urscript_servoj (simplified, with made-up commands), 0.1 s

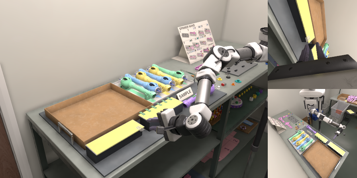R joints -39 97 -122 54 -119 103 31, 721 489 113, 77 -46 -44, 38 -21 90, 24. Torso joints 669. Base. Camera 579 1234 663, 25 -85 -46, -96 -28 0
servoj([-0.6885, 1.6957, -2.1327, 0.9486, -2.0758, 1.8028, 0.5399])
rq_move(200)
set_torso([0.669])
set_base([0.000, 0.000, 0.0000])

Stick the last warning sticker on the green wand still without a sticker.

servoj([-0.7311, 1.6301, -2.1641, 0.8491, -2.1086, 1.7562, 0.5301])
set_base([0.000, 0.000, -0.0002])
